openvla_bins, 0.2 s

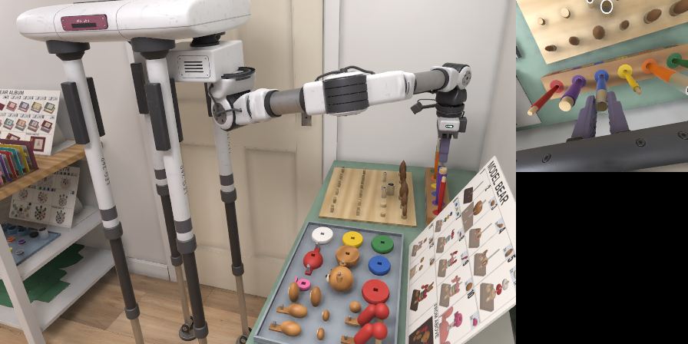R 523 -45 1121, 7 91 42, 34 -41 84, 17. Base. Camera 615, -6 -91 -41

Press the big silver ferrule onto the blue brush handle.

128 127 127 128 128 128 71 128 128 128
